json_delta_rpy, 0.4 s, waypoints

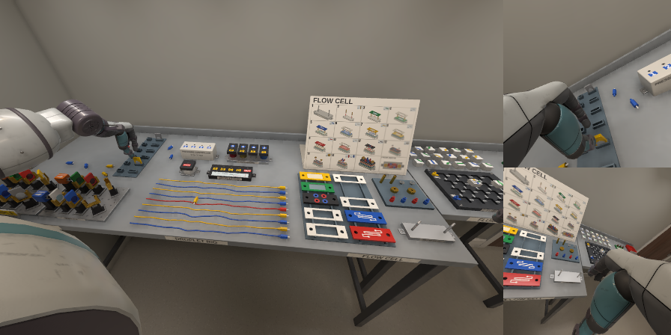R 630 -229 222, 0 0 -100, 100 0 0, 119, tips 21 -14 152, 30 130 154, 6 130 155. L 454 848 84, 6 6 -100, -76 -64 -8, 6, tips 22 -39 153, 24 -77 155, 9 -54 92. Base. Head 36 40. Camera 199 51 561, 62 45 -64, 59 -81 0

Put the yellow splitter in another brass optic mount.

{"right": {"position": {"x": -0.7, "y": -0.6, "z": 0.2}, "thumb": {"thumb_x": -0.1, "thumb_y": 0.0, "thumb_z": 0.0}}, "left": {"position": {"x": 0.6, "y": 0.1, "z": -27.1}, "rotation": {"roll": -0.2, "pitch": -0.5, "yaw": -0.1}, "thumb": {"thumb_x": 0.1, "thumb_y": 0.3, "thumb_z": 0.1}, "index": {"index_x": 0.0, "index_y": 1.0, "index_z": 0.0}, "middle": {"middle_x": 0.0, "middle_y": 0.0, "middle_z": 0.1}}, "base": {"forward": -0.1, "left": 0.0, "turn_left": 0.0}}
